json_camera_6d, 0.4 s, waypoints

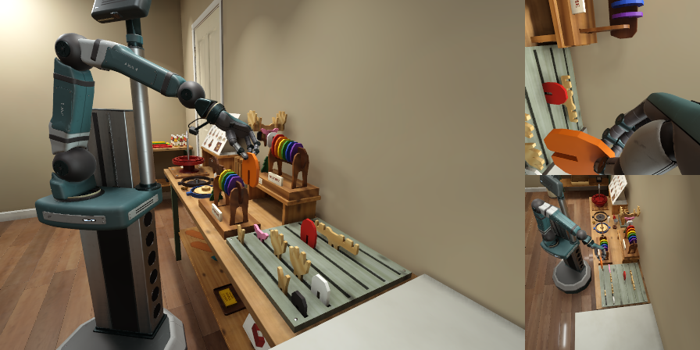R -39 -57 723, 37 86 -34, 82 -13 56, 4, tips 15 35 124, 24 55 126, 6 55 125. Base. Camera 1254, 3 -96 -26
{"arm": {"position": [-0.039, -0.057, 0.723], "rotation": [-0.440, 0.488, 0.753, 0.817, -0.129, 0.561], "gripper": 0.004, "thumb": [0.015, 0.035, 0.124], "index": [0.024, 0.055, 0.126], "middle": [0.006, 0.055, 0.125]}, "base": [0.000, 0.000, 0.000]}

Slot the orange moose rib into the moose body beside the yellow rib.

{"arm": {"position": [-0.077, -0.093, 0.734], "rotation": [-0.461, 0.485, 0.743, 0.802, -0.131, 0.583], "gripper": 0.000, "thumb": [0.016, 0.046, 0.121], "index": [0.023, 0.050, 0.124], "middle": [0.006, 0.050, 0.123]}, "base": [0.000, 0.000, 0.000]}
